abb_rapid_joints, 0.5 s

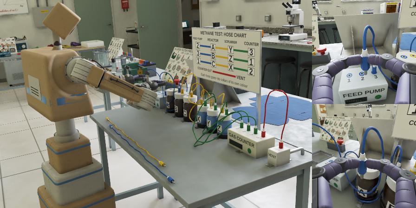R joints 59 27 -94 103 48 -41 134, 571 -68 204, 93 36 0, 36 -93 0, 7, tips 0 -14 131, 0 10 131. L joints 61 31 -95 100 47 -41 139, 599 119 204, 96 -28 0, -28 -96 0, 7, tips 0 13 130, 0 -10 131. Torso joints 444. Base. Camera -519 -1653 629, 53 80 -28, 82 -57 -7
T_ROB_R: MoveAbsJ [59.1,27.0,-94.5,102.8,48.2,-40.9,133.9], vmax, fine, tool0;
T_ROB_R: g_MoveTo 7.4;
T_ROB_R: Set_thumb [0.0,-14.2,130.5];
T_ROB_R: Set_index [0.0,9.8,130.7];
T_ROB_L: MoveAbsJ [61.4,31.1,-95.0,99.8,47.1,-41.1,138.9], vmax, fine, tool0;
T_ROB_L: g_MoveTo 7.1;
T_ROB_L: Set_thumb [0.0,13.4,130.0];
T_ROB_L: Set_index [0.0,-10.2,131.0];
Set_torso [443.7];
Set_base [0.0,0.0,0.0];

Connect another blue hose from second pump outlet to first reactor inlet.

T_ROB_R: MoveAbsJ [59.6,25.7,-93.1,98.2,44.1,-39.3,137.8], vmax, fine, tool0;
T_ROB_R: g_MoveTo 0.0;
T_ROB_R: Set_thumb [0.0,3.8,117.3];
T_ROB_R: Set_index [0.0,-16.2,109.8];
T_ROB_L: MoveAbsJ [59.3,28.8,-94.4,91.4,45.0,-35.7,143.0], vmax, fine, tool0;
T_ROB_L: g_MoveTo 0.0;
T_ROB_L: Set_thumb [0.0,-3.6,118.0];
T_ROB_L: Set_index [0.0,16.7,110.1];
